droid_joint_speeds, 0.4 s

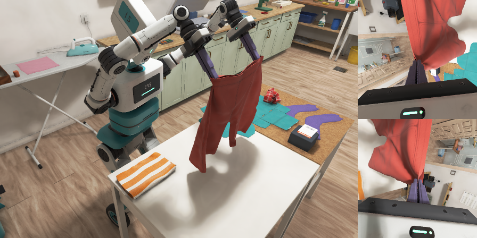R joints 146 8 -97 65 -82 96 -27, 532 -57 684, 71 -13 -70, 69 -12 72, 3. L joints 138 37 -91 69 98 -88 -65, 584 238 682, 70 -13 -70, -69 13 -71, 3. Torso joints 323. Base. Camera 903 -832 1099, -45 67 -59, 82 58 3

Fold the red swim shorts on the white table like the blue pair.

[-0.09, 0.02, -0.15, 0.03, -0.36, -0.36, 0.01, 0.98, -0.14, -0.05, -0.05, -0.05, -0.22, 0.51, 0.02, 0.98, 0.000, 0.000, 0.000, 0.000]
